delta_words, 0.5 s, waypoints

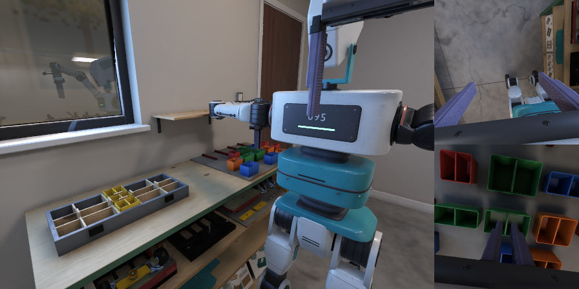R 251 350 1228, 0 100 0, 70 0 71, 17. L 203 30 275, 0 100 0, -72 0 70, 128. Base. Camera 443, 0 26 97, 100 2 0

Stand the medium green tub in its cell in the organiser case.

R left 1 down 40 tipaway 0 L right 0 B500500500
